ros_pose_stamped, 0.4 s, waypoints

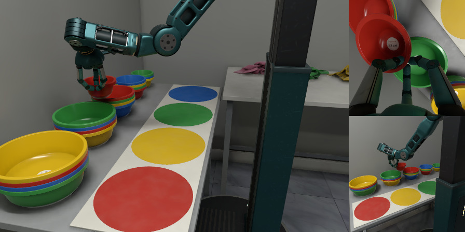R 536 105 188, 6 -24 -97, -23 94 -25, 9, tips 0 -15 152, 10 6 150, -10 6 150. Base. Camera 54 989 495, 19 -89 -40, -98 -21 -1
pose: {position: {x: 0.5365, y: 0.1053, z: 0.1876}, orientation: {x: -0.119, y: 0.985, z: -0.126, w: 0.017}}
gripper: {position: 0.0091}
thumb: {thumb_x: 0.0000, thumb_y: -0.0152, thumb_z: 0.1522}
index: {index_x: 0.0100, index_y: 0.0058, index_z: 0.1504}
middle: {middle_x: -0.0102, middle_y: 0.0059, middle_z: 0.1505}
base: {forward: 0.0000, left: 0.0000, turn_left: 0.000}

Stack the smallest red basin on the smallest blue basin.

pose: {position: {x: 0.5406, y: -0.0441, z: 0.1876}, orientation: {x: -0.110, y: 0.986, z: -0.128, w: 0.017}}
gripper: {position: 0.0000}
thumb: {thumb_x: 0.0000, thumb_y: 0.0004, thumb_z: 0.1436}
index: {index_x: 0.0065, index_y: -0.0042, index_z: 0.1471}
middle: {middle_x: -0.0071, middle_y: -0.0041, middle_z: 0.1469}
base: {forward: -0.0001, left: 0.0000, turn_left: 0.000}
